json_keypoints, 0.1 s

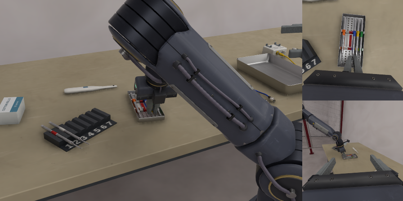R 382 -57 1091, 50 85 -13, 85 -46 25, 110. L 508 278 877, 38 -6 -92, -15 -99 0, 6. Camera -274 605 1349, 82 -34 -46, -37 -93 3
{"right": {"points": [321.8, -159.7, 1105.9, 327.0, -26.9, 1074.6, 437.6, -87.3, 1106.7]}, "left": {"points": [461.5, 284.6, 987.5, 505.6, 264.5, 877.0, 509.5, 290.7, 876.9]}}

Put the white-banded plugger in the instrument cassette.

{"right": {"points": [322.0, -159.5, 1105.7, 327.3, -26.7, 1074.5, 437.8, -87.2, 1106.7]}, "left": {"points": [460.2, 285.0, 1001.5, 504.3, 261.0, 891.0, 509.3, 297.1, 891.1]}}
